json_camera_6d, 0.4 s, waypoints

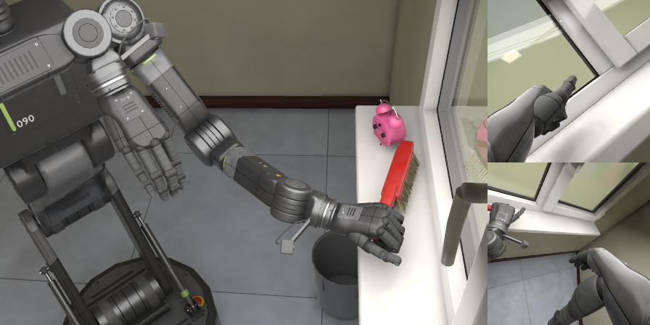R -134 4 864, 10 70 70, 61 52 -60, 96, tips 15 -12 123, 21 106 124, 4 106 125, -13 107 122, -28 104 102. L 281 173 988, 73 65 21, -53 36 77, 0, tips 65 -95 80, 22 -43 66, 5 -39 64, -12 -39 65, -28 -42 69. Camera 867, -10 -70 -70
{"right": {"position": [-0.134, 0.004, 0.864], "rotation": [0.790, -0.486, 0.375, 0.606, 0.520, -0.603], "gripper": 0.096, "thumb": [0.015, -0.012, 0.123], "index": [0.021, 0.106, 0.124], "middle": [0.004, 0.106, 0.125], "ring": [-0.013, 0.107, 0.122], "little": [-0.028, 0.104, 0.102]}, "left": {"position": [0.281, 0.173, 0.988], "rotation": [-0.427, 0.670, -0.608, -0.535, 0.355, 0.767], "gripper": 0.000, "thumb": [0.065, -0.095, 0.080], "index": [0.022, -0.043, 0.066], "middle": [0.005, -0.039, 0.064], "ring": [-0.012, -0.039, 0.065], "little": [-0.028, -0.042, 0.069]}}

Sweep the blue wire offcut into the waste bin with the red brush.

{"right": {"position": [-0.134, 0.004, 0.865], "rotation": [0.790, -0.486, 0.375, 0.606, 0.519, -0.603], "gripper": 0.096, "thumb": [0.015, -0.012, 0.123], "index": [0.021, 0.106, 0.124], "middle": [0.004, 0.106, 0.125], "ring": [-0.013, 0.107, 0.122], "little": [-0.028, 0.104, 0.102]}, "left": {"position": [0.269, 0.175, 0.987], "rotation": [-0.426, 0.677, -0.600, -0.534, 0.347, 0.771], "gripper": 0.000, "thumb": [0.064, -0.095, 0.080], "index": [0.022, -0.044, 0.063], "middle": [0.006, -0.042, 0.061], "ring": [-0.012, -0.041, 0.062], "little": [-0.028, -0.042, 0.068]}}
